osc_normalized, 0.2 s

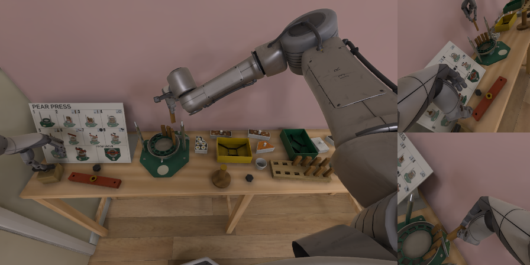R 728 -56 1094, 6 0 -100, 98 19 6, 0, tips 17 38 134, 18 59 136, 7 48 68, -11 47 60. L 607 402 1057, 0 0 -100, -72 70 0, 48, tips 13 -18 134, 24 -83 136, 6 -83 135, -11 -84 131. Base. Head -15 48. Camera 133 -19 1596, 64 -17 -75, -26 -97 0

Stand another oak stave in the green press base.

[0.064, 0.265, -0.036, 0.005, -0.009, 0.050, 1.00, 0.000, 0.000, 0.000, 0.000, 0.000, 0.000, 0.000, 0.000, 0.000, 0.000, 0.000, 0.000, 0.000, 0.002, -0.001, 0.000, 0.000, 0.000, 0.07, 0.000, 0.000, 0.000, 0.000, 0.000, 0.000, 0.000, 0.000, 0.000, 0.000, 0.000, 0.000, 0.000, 0.000, 0.000, 0.000, 0.000]
